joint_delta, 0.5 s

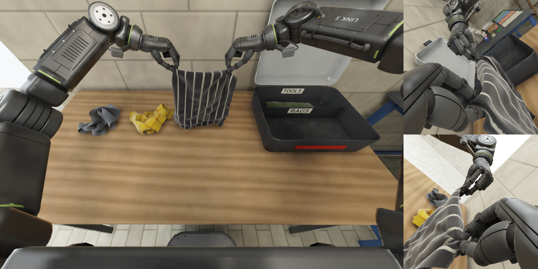R joints 115 35 -120 69 -9 55 104, 608 -99 297, 7 37 -93, 15 91 38, 0, tips 14 38 102, 19 47 105, 5 45 104, -9 36 47, -18 35 43. L joints 83 35 -62 69 120 -70 -50, 608 95 296, 7 -37 -93, -16 91 -38, 0, tips 15 -37 103, 21 -48 106, 5 -44 104, -9 -36 47, -18 -35 43. Torso joints 708. Base. Head 0 52. Camera 130 0 551, 61 0 -79, 0 -100 0

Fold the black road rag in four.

R514569472667456392485500t500514493i498490496m500494496r500500500l501499501 L435577495665461566528501t500485493i497512496m500506497r500500500l500500500
